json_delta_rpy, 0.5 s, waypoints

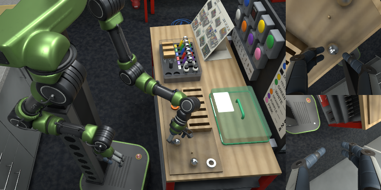R 170 -226 957, 35 -2 -94, 94 -4 35, 40, tips 0 -29 145, 12 28 146, -12 28 146. L 436 -27 925, 0 2 -100, -61 -79 -2, 46, tips 0 32 146, 12 -31 147, -12 -31 146. Base. Camera 468 -673 2077, -18 60 -78, 98 21 -6

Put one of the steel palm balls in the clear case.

{"right": {"position": {"x": 0.0, "y": -0.2, "z": -0.1}, "grip": 0.32, "thumb": {"thumb_x": 0.0, "thumb_y": 0.2, "thumb_z": -0.5}, "index": {"index_x": 0.0, "index_y": 0.4, "index_z": 0.1}, "middle": {"middle_x": 0.0, "middle_y": 0.4, "middle_z": 0.1}}, "left": {"position": {"x": 0.0, "y": 1.0, "z": -25.0}, "rotation": {"roll": 0.0, "pitch": -0.4, "yaw": -0.2}, "thumb": {"thumb_x": 0.0, "thumb_y": 0.2, "thumb_z": 0.0}, "index": {"index_x": 0.0, "index_y": -0.1, "index_z": -0.1}, "middle": {"middle_x": 0.0, "middle_y": -0.1, "middle_z": -0.1}}, "base": {"forward": 0.1, "left": 0.0, "turn_left": 0.0}}
